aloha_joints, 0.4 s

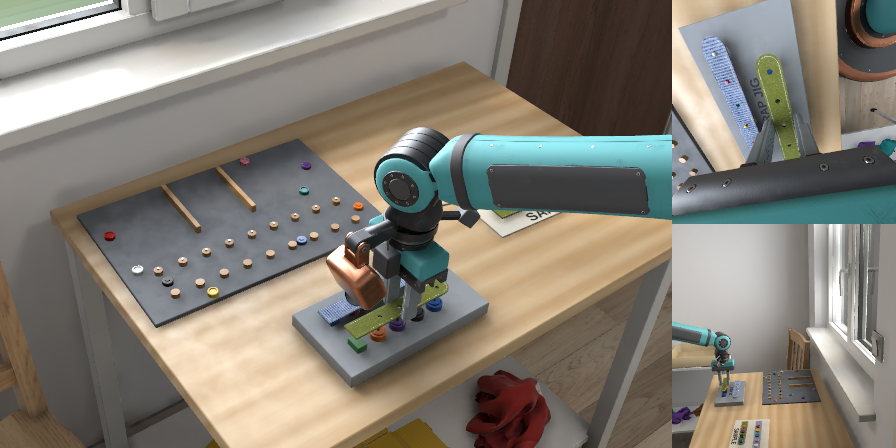R joints -5 -13 125 0 69 -67, 496 38 68, 0 0 -100, -95 31 0, 28. Base. Camera 91 809 923, 43 -64 -64, -81 -59 4
[-0.086, -0.232, 2.174, 0.003, 1.198, -1.176, 0.25, 0.000, 0.000, 0.000]

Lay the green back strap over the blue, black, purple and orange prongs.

[-0.086, -0.220, 2.199, 0.003, 1.162, -1.184, 0.22, 0.000, 0.000, 0.000]
